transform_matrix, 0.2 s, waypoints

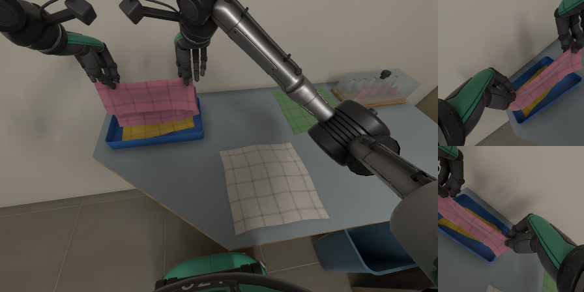R 555 6 211, -1 8 -100, 99 14 0, 0, tips 16 42 125, 25 52 126, 5 50 126, -13 47 122, -28 49 109. L 549 188 213, -1 -9 -100, -99 14 0, 0, tips 16 -45 122, 20 -58 125, 4 -54 124, -12 -52 122, -28 -54 109. Base. Head -9 46. Camera 131 -12 471, 60 -10 -80, -15 -99 2
right matrix: -0.144 0.990 -0.011 0.555 0.987 0.145 0.077 0.006 0.077 0.000 -0.997 0.211; gripper: 0.000; thumb: 0.016 0.042 0.125; index: 0.025 0.052 0.126; middle: 0.005 0.050 0.126; ring: -0.013 0.047 0.122; little: -0.028 0.049 0.109
left matrix: -0.140 -0.990 -0.008 0.549 -0.986 0.140 -0.089 0.188 0.090 -0.005 -0.996 0.213; gripper: 0.000; thumb: 0.016 -0.045 0.122; index: 0.020 -0.058 0.125; middle: 0.004 -0.054 0.124; ring: -0.012 -0.052 0.122; little: -0.028 -0.054 0.109
base: 0.000 0.000 0.000
head: -0.150 0.801

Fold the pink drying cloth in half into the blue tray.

right matrix: -0.145 0.989 -0.009 0.552 0.986 0.145 0.079 0.028 0.079 0.002 -0.997 0.202; thumb: 0.018 0.070 0.112; index: 0.019 0.035 0.119; middle: 0.004 0.043 0.122
left matrix: -0.140 -0.990 -0.010 0.547 -0.986 0.140 -0.088 0.210 0.088 -0.003 -0.996 0.204; gripper: 0.001; thumb: 0.018 -0.062 0.114; index: 0.020 -0.044 0.120; middle: 0.004 -0.050 0.122
head: -0.153 0.801
